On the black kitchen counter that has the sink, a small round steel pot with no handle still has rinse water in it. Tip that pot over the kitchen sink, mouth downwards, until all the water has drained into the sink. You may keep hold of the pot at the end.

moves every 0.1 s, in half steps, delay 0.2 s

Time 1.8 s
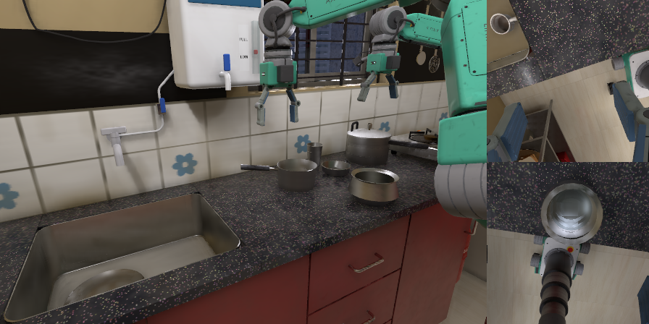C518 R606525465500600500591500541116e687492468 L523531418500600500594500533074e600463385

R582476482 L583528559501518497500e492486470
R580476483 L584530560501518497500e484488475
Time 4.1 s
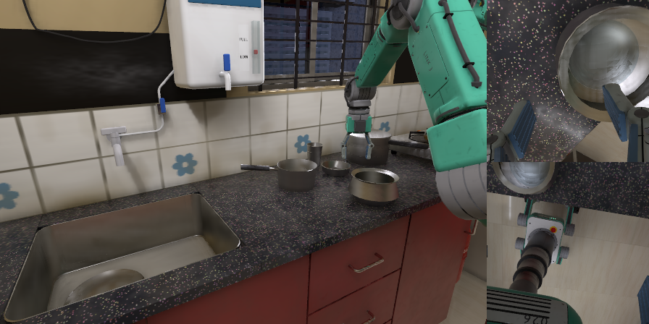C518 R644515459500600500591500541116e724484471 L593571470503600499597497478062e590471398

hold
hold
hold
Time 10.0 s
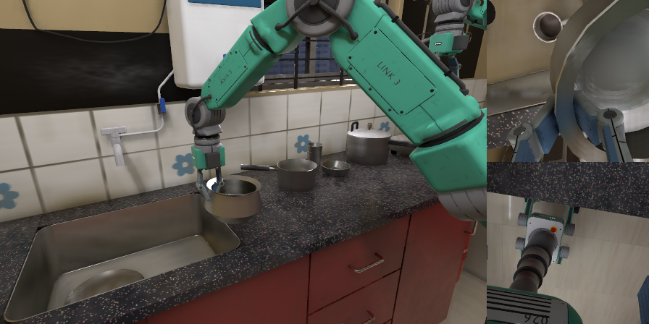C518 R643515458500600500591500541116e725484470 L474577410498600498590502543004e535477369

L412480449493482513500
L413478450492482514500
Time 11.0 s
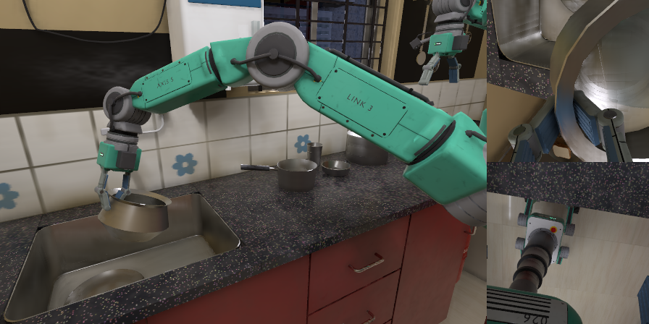C518 R643515458500600500591500541116e725484471 L424568382475593472565537567004e518498374

L494474490473486522500
L509478504473488522500
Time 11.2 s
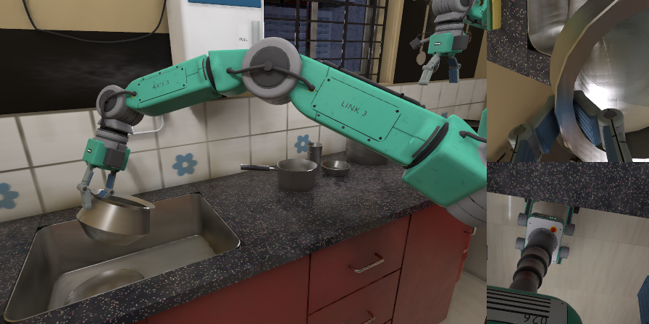C518 R643515458500600500591500541116e725484471 L418565378470587462557548567004e516503377

L517482514472490520500
L518484520471492521500
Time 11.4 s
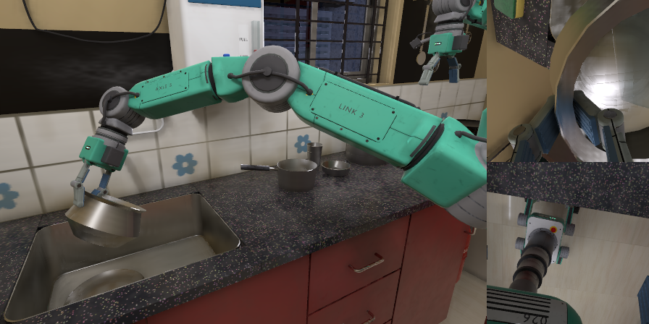C518 R643515458500600500591500541116e725484471 L416563377465580452548560564004e517506381

L516486521470496519500
L516486521470498519500
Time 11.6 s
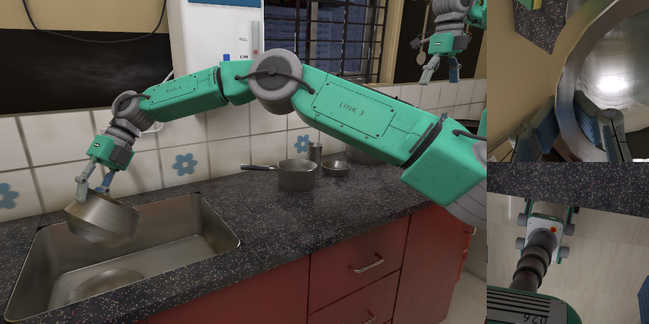C518 R644515458500600500591500541116e725484471 L417561378461572442541570559004e520507388

L516484521470500519500
L519482521468500520500
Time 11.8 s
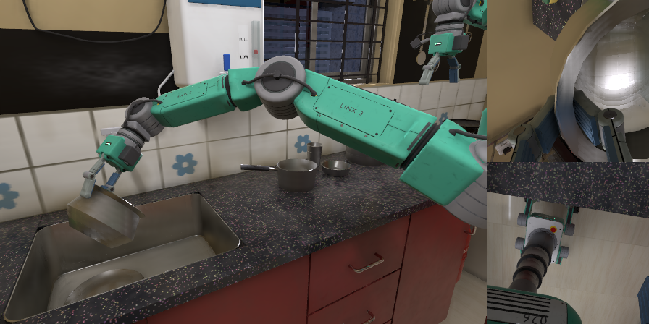C518 R644515458500600500591500541116e725484471 L418560381457561433534579551004e523511394

L520482523468500520500
L520484523470500519500
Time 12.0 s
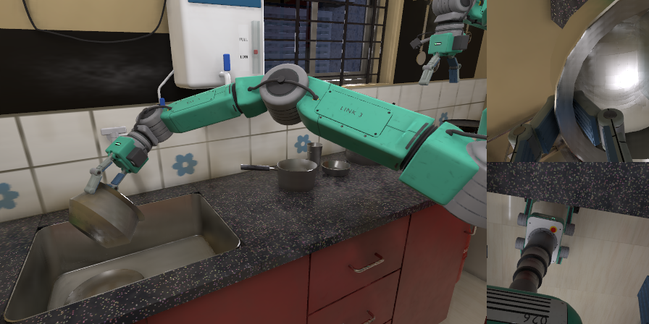C518 R644515458500600500591500541116e725484471 L420559383453549427527587541004e526514400

L520484523471500521500
L522484522469500522500
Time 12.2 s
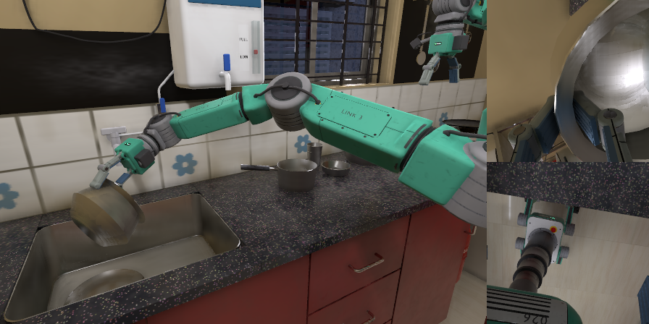C518 R644515458500600500591500541116e725484471 L421558386450536422521593530004e529519405

L523486524468500520500
L524486526468500520500
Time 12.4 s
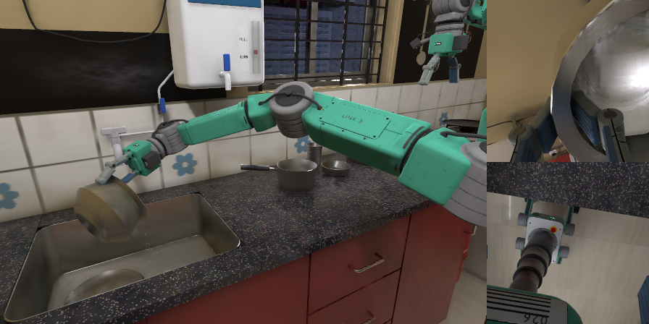C518 R644515458500600500591500541116e725484471 L423557389447523418513597519004e532524410

L525484525468500520500
L524482523468500520500
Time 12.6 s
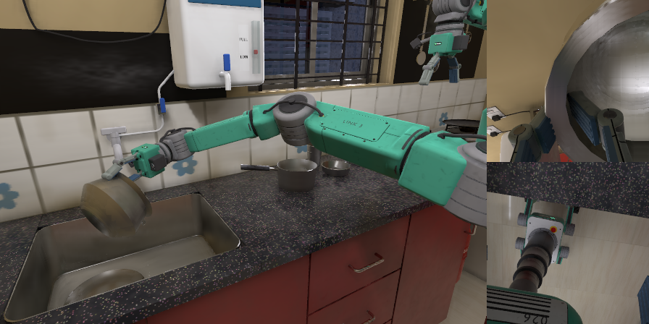C518 R644515458500600500591500541116e725484470 L425556391446509416506600507004e534530413

L525478525469500522500
L526472526469500522500
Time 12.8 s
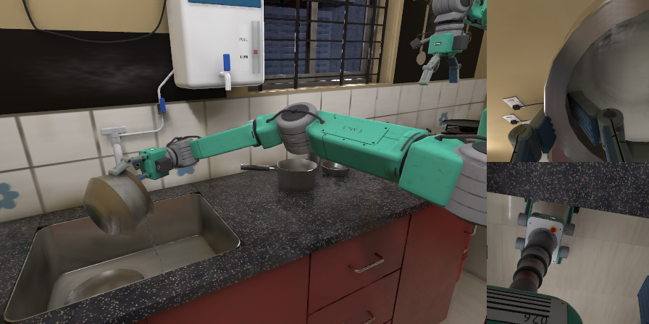C518 R643515458500600500591500541116e725484470 L427555394446495416498600495004e536536415

L528468530468500520500
L530466529468500520500
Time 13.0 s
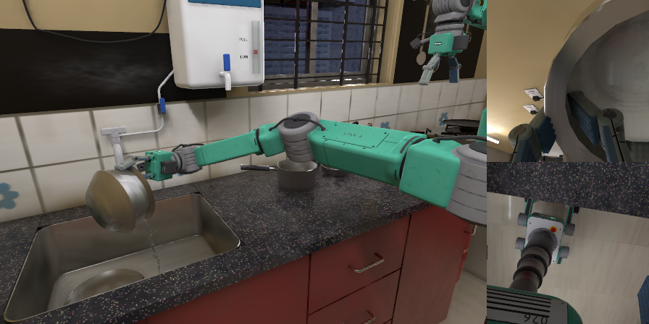C518 R644515458500600500591500541116e725484470 L429553397447481418490598483004e538542417

L530464529469500522500
L531460531469500522500
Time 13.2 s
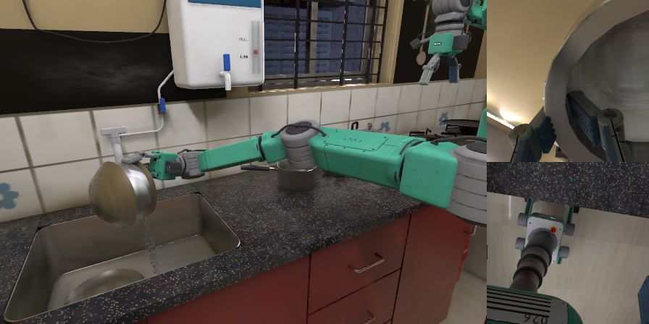C518 R643515458500600500591500541116e725484470 L432550401448467421483594472004e539547418

L530456533468500520500
L529454532466500521500
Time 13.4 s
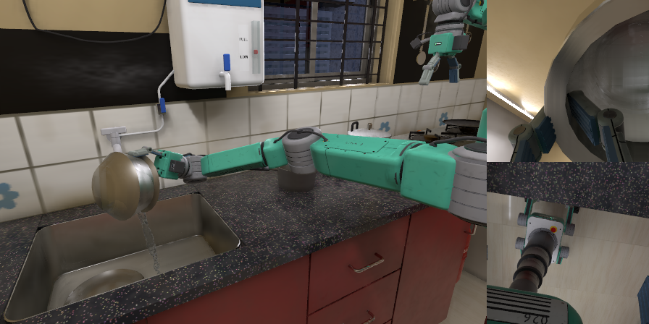C518 R644515458500600500591500541116e725484470 L435547405452454426476589461004e540551418

L528454530466500521500
L527454531468500520500
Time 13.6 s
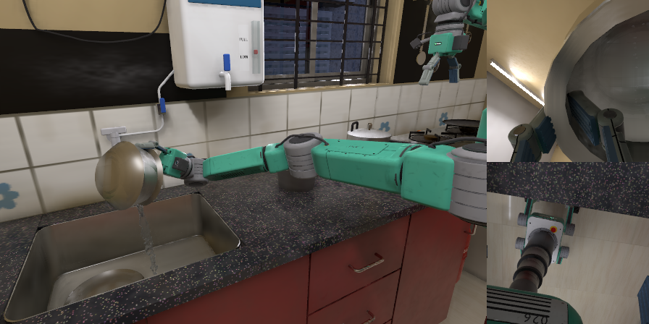C518 R644515458500600500591500541116e725484470 L438543409455442432469582451004e541554418

L525454532469500522500
L524456530469502522500
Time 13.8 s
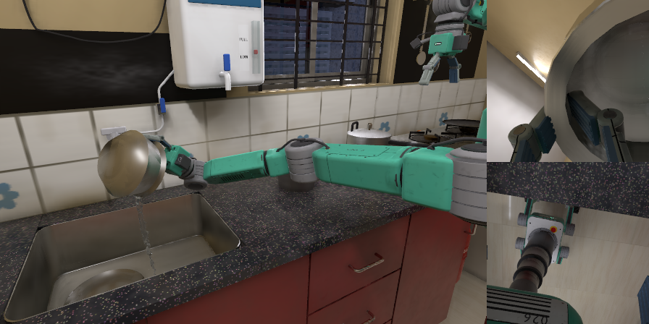C518 R644515458500600500591500541116e725484470 L440539412460431440463572441004e541557418

L524458526468502520500
L524460526466500521500
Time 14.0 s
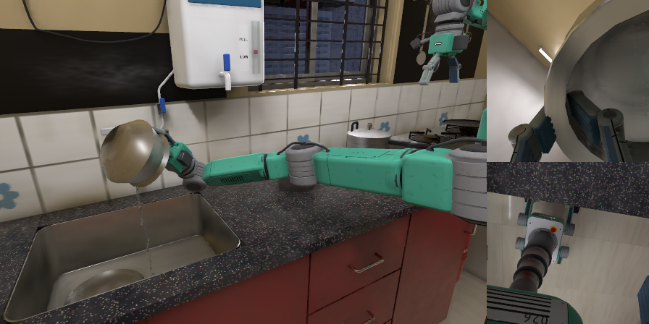C518 R644515458500600500591500541116e725484470 L443534416466421448458562434004e541560417

L522464527467500523500
L519472521471500521500
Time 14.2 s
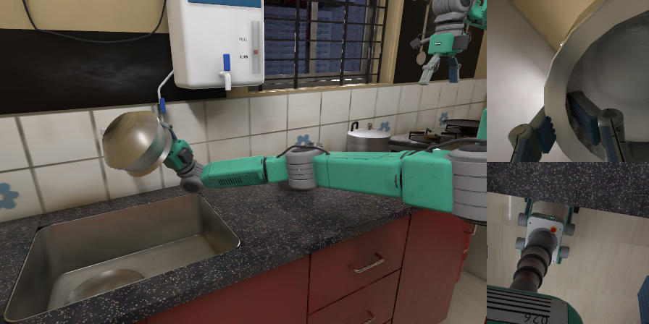C518 R643515458500600500591500541116e725484470 L445530419472414458453550427004e541562417

L517480518475500516500
L514486513480500513500
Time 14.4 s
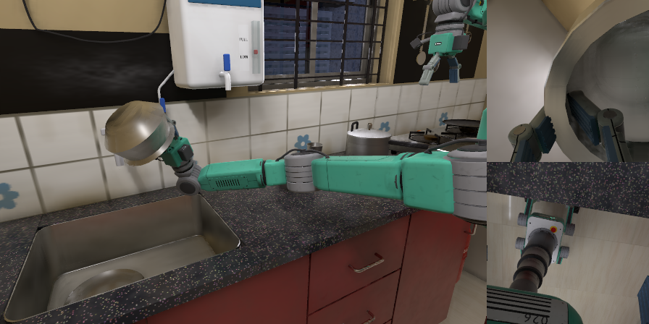C518 R644515458500600500591500541116e725484470 L447527423479407469450537422004e539564415

L511490508485500511500
L508492502491500505500
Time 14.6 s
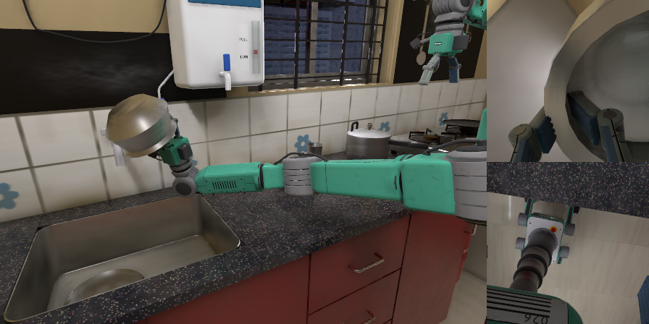C518 R643515458500600500591500541116e725484470 L448525425485403479448526419004e538566414

L505494497495500503500
hold
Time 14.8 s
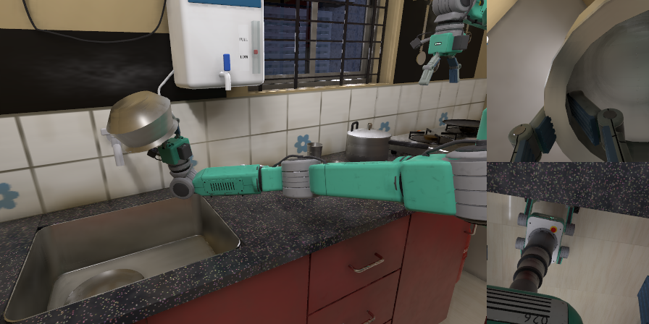C518 R644515458500600500591500541116e725484470 L449525426489402484447520418004e537567413

L503494498499500503500
hold
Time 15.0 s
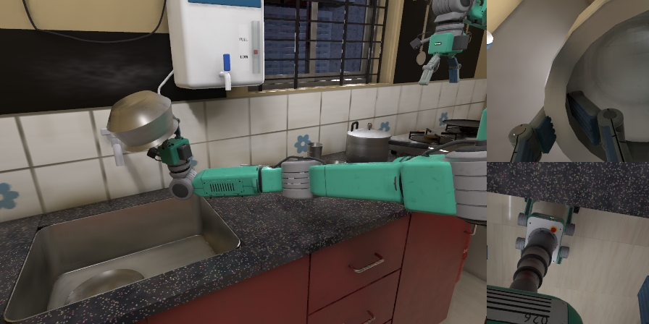C518 R643515458500600500591500541116e725484470 L449525426489402486447518417004e537568412

hold
hold
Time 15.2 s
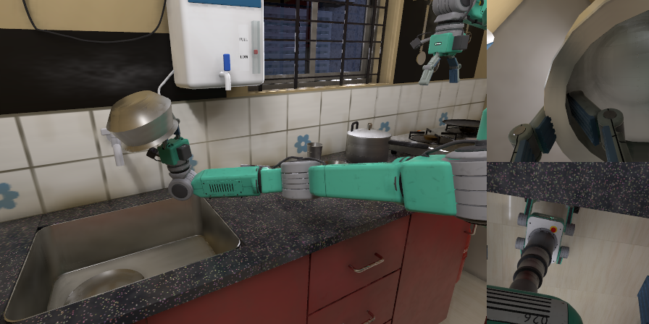C518 R644515458500600500591500541116e725484470 L449525426490402486446517417004e537568412

hold
L508490498
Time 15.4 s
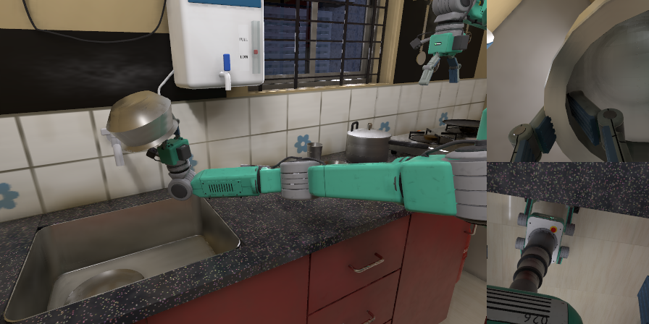C518 R643515458500600500591500541116e725484470 L449525426490402486446518417004e536568412

L511488499
hold
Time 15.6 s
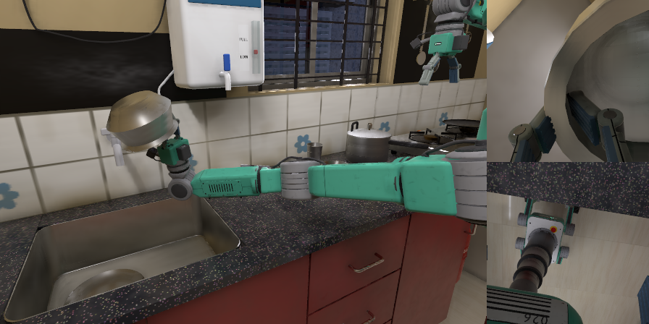C518 R644515458500600500591500541116e725484470 L449525426490402486446517417004e536568412

hold
hold
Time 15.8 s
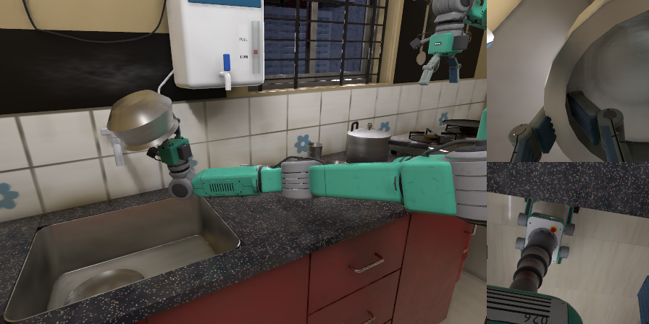C518 R643515458500600500591500541116e725484470 L450524426490402486446517417004e537568413

hold
hold
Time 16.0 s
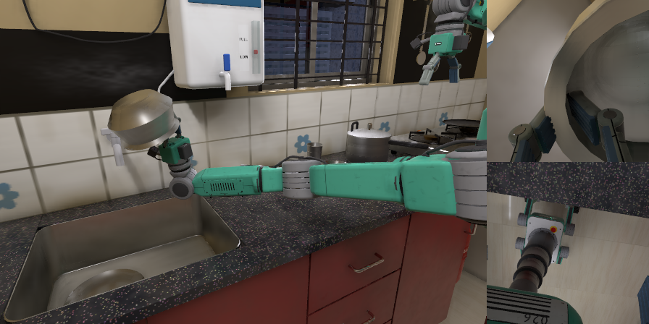C518 R644515458500600500591500541116e725484470 L450524426490402486446518417004e538568413

hold
hold
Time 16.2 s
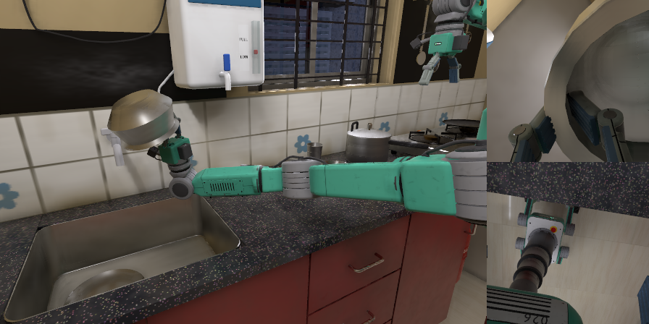C518 R644515458500600500591500541116e725484470 L450524426490402485446518417004e537568413

hold
hold
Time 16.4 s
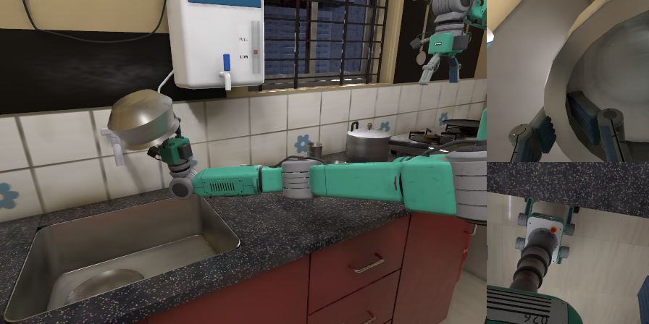C518 R644515458500600500591500541116e725484470 L450524426490402485446518417004e537568413

hold
hold
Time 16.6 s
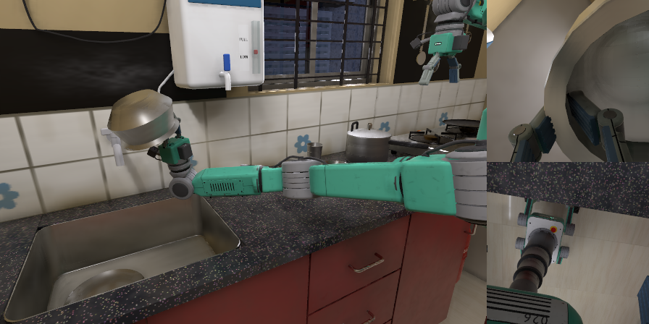C518 R644515458500600500591500541116e725484470 L450524426490402485446518417004e537568413

hold
hold
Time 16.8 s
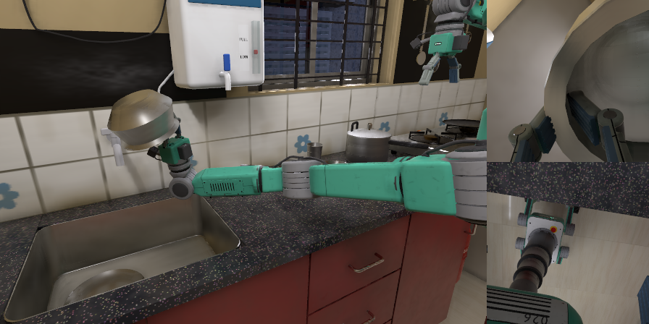C518 R644515458500600500591500541116e725484470 L450524426490402485446518417004e537568413

hold
hold
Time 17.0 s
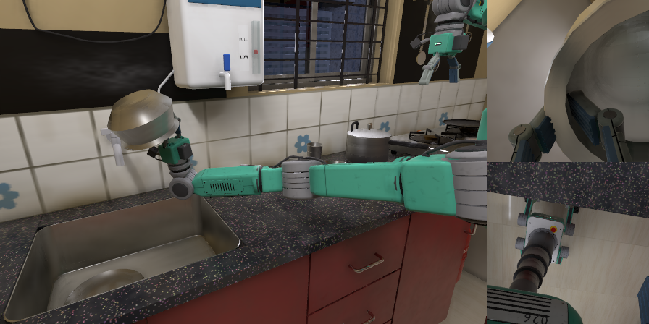C518 R644515458500600500591500541116e725484470 L450524426490402485446518417004e537568413

hold
hold
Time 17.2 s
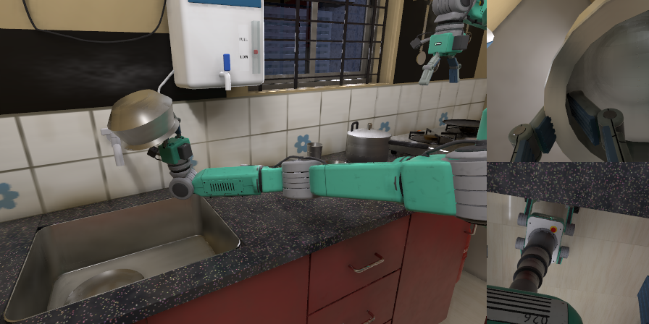C518 R644515458500600500591500541116e725484470 L450524426490402485446518417004e537568413

done
